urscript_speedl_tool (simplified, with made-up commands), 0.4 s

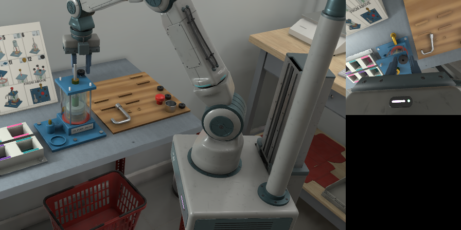R -227 697 1278, 0 100 0, 93 0 36, 33. Base. Camera 1750, 6 55 83, 99 -12 0

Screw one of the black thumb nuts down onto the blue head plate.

speedl(in_tool([-0.001, 0.000, 0.001, 0.00, -0.01, -2.14]), a=5)
rq_move(179)
set_base([0.000, 0.000, 0.000])
